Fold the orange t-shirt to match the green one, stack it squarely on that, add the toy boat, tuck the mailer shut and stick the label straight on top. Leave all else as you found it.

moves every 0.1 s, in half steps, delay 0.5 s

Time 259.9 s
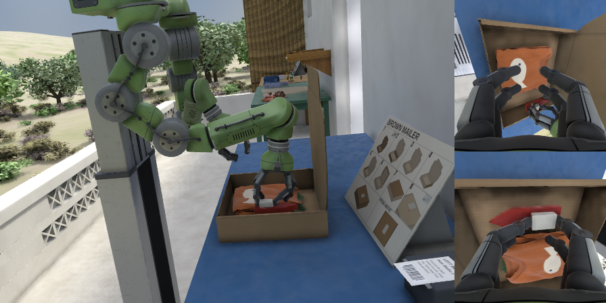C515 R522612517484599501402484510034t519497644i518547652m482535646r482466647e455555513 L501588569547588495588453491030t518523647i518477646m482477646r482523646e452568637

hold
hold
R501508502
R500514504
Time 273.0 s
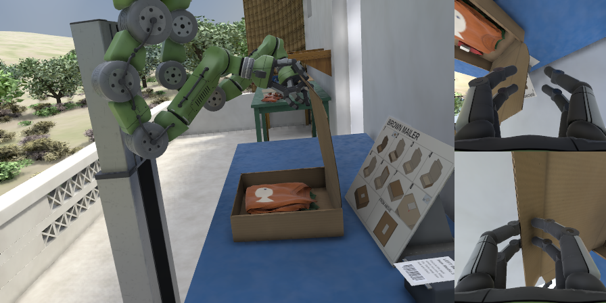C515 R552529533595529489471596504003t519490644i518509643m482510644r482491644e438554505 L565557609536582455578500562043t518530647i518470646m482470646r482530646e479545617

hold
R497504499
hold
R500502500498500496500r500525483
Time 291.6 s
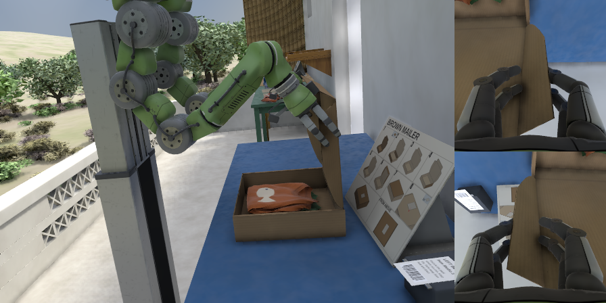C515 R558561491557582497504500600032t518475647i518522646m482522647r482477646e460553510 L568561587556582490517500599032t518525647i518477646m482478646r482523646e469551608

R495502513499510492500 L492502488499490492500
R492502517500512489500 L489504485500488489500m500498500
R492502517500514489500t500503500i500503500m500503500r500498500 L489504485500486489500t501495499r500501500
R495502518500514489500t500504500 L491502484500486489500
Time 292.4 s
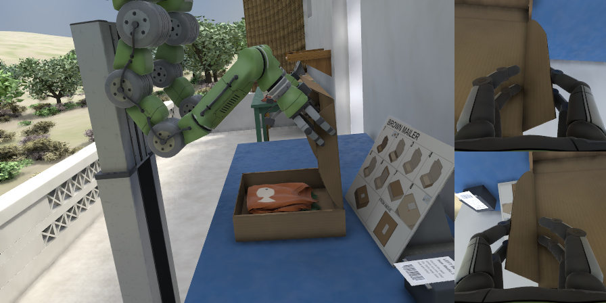C515 R556560494564576489516500599034t519472647i518522646m482522647r482477646e453555512 L566560585565576497505499600037t518528647i518475647m482475647r482524647e463552609

R502502519499514494500t500507498 L498502481499486494500t500493498
R503502516498512495500t500508498 L499502483500486496500
R503502516498512496500 L500502485500488496500
R503502516500512496500 L500502485500488496500
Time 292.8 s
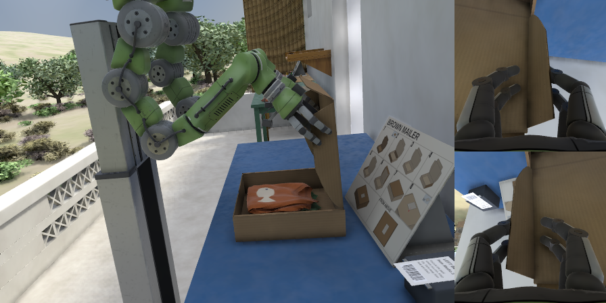C515 R555560497567572482526500597037t519472647i518525646m482525647r482475647e448556512 L564560582570571504495500600036t519527647i518475647m482475647r482525647e461553610

R504502514500512496500 L501502487499488498500t500494499
L500502491
Rt500506499 L500502496500498500500t499494499
hold
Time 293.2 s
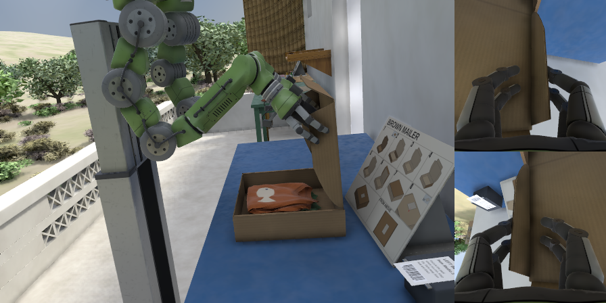C515 R555560500568569474535501594036t518473647i518525646m482525647r482475647e447557512 L564560579572568511485500599035t519526646i518475647m482475647r482525647e462554609

hold
Lt500495499
R500502500501496502500 L498504501498506501500
R498502495502484504500 L498504505499516503500
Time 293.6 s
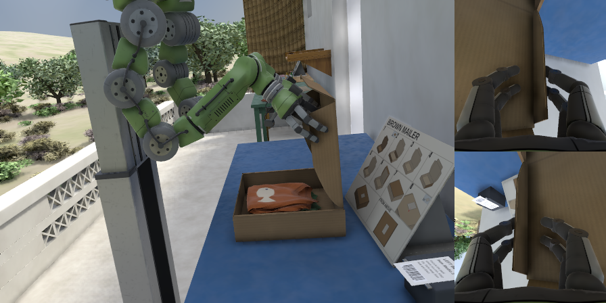C515 R556560502568567468542500591034t518475647i518525646m482525647r482475647e448557512 L564560577572567517478500597034t519525647i518475647m482475647r482525647e464553607

R494502492502474504500t500503499 L496502511500524504500t501496499
R493502490502472504500 L495502513500528504500
R494502487502472505500 L498502514498528505500t501497499
R498502486501472506500t500502499 L499502513499528507500t500498499
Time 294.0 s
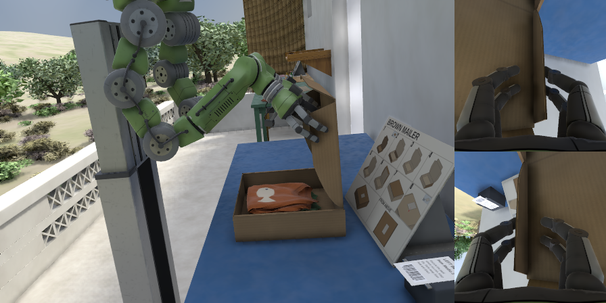C515 R556560502568567468542500591033t518476647i518525646m482525647r482475647e448557512 L564560577573567517477500597033t518524647i518475647m482475647r482525647e464554607

R498502486501472506500 L502502514501528506500t500498499
R498502486501472506500t500501499 L502502514501528506500t500499499e497502499
R501500487501472508500 L502502514501528506500e505504498
R502500486500472509500 L504500514501528508500
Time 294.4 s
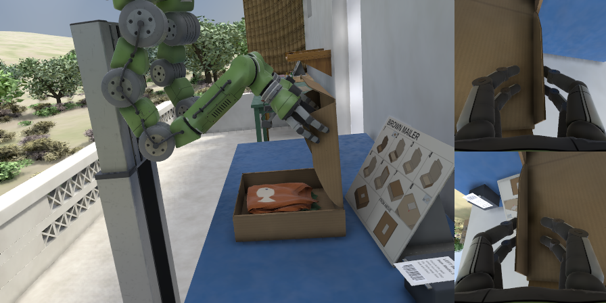C515 R555560501570569480528500596032t518477646i518525646m482525647r482475647e445557512 L563560578573569506492500600032t518523647i518475647m482475647r482525647e460554610

R502502486500474509500t500501500 L504500514502526510500t500499500
R502502486500474509500 L506502513502526510500
R502502486498476510500 L506502513504526509500t500499500
R503502488498478510500t501500500 L506502513504522509500t500500499
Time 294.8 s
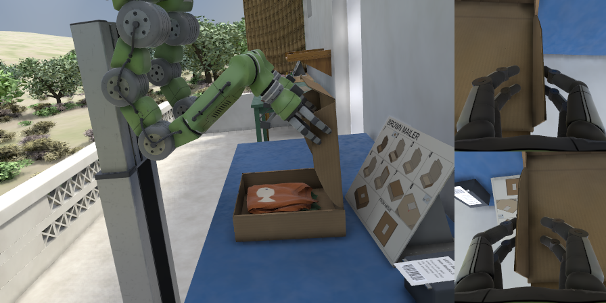C515 R554560498569572495508500600032t518477646i518525646m482525647r482475647e447556513 L563560581569572491513500599032t519523646i518475647m482475647r482525647e458554611

R506500489498478510500 L507500510503520507500t500501500
R505502491498478510500 L507502510504520509500
R506502489498478510500t500499500 L509502509504522509500
R508502488496476511500 L511502510507524510500
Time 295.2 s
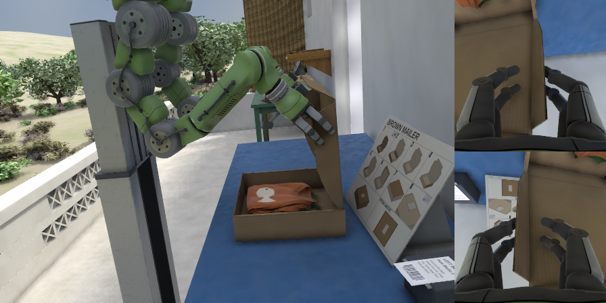C515 R555560496564576508488500599033t518476646i518525646m482525647r482475647e454555511 L564560583561576479533500594033t519524646i518475647m482475647r482525647e462553610

R507500486493474510500 L509500511508528508500
R497500484493470503500 L498500516508530503500
R487500482492470497500 L490500522507530497500
R481500482491470495500 L486500524508530492500
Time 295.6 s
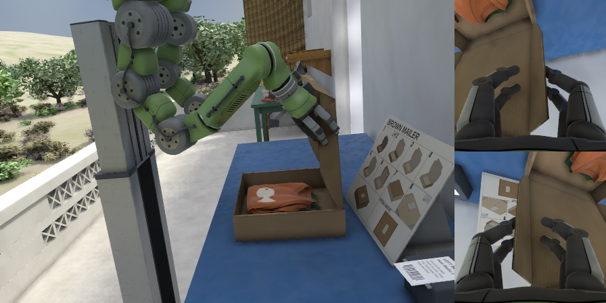C515 R556561493556581517471500596033t519476646i518525646m482525647r482475647e461552507 L566560586552581472548500588033t519524646i518475647m482475647r482525647e468551610

R479498483490468493500 L486500522508532492500
R483500481490468493500 L486500522508532492500
R485500481491470495500 L487500521508530492500
R485500481491470495500 L487500521508530492500
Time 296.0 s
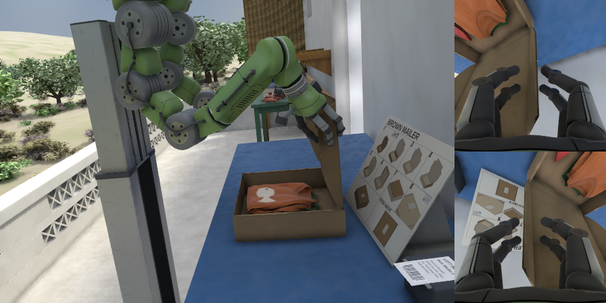C515 R557561491547585524453501588034t519475646i518525646m482525647r482475647e468549503 L567561588542585467564498576034t519525646i518475647m482475647r482525647e475548610

R486500482490470493500 L489500520508530492500
R490500487488470492500 L494500516511528491500
R496500491483472492500 L499500512515528489500
R499500492483474490500 L500500509516526486500
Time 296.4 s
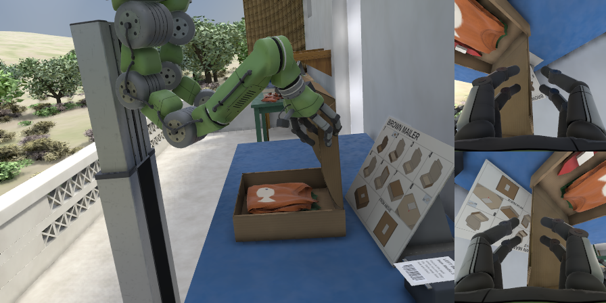C515 R553560487545584529434509575034t519475646i518525646m482525647r482475647e468547502 L564560592538584462580491559034t519525646i518475647m482475647r482525647e475548612

R499500494483474490500 L501500508516526486500
R499500492483474490500 L500500509514526487500
R499498492483474490500 L500498509514526487500
R497498493482474488500 L500498509516526486500
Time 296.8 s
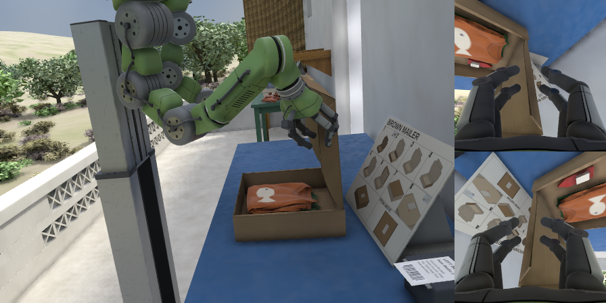C515 R550560483542585533420517558034t519475646i518525646m482525647r482475647e468545500 L562560596535584459590482540034t519524646i518475647m482475647r482525647e476548613

R497498493482474488500e495492502 L499500507516526486500
R499500492484474489500e496492502 L500500509514526487500
R499500492486478493500e500494500 L500498509513522490500
R498502496491488495500e500498500 L500500504508512494500
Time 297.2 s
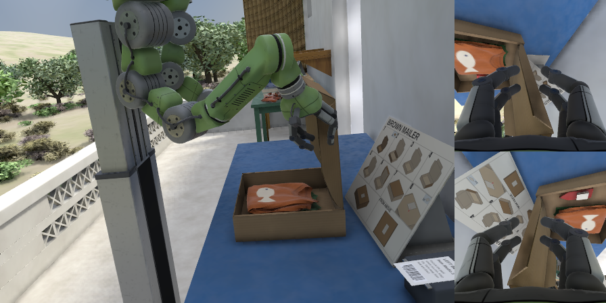C515 R550560481542586530412529538034t519475646i518525646m482525647r482475647e468544500 L563560598535585462593470519034t519524646i518475647m482475647r482525647e477548613

hold
hold
hold
R488500512 L486502489
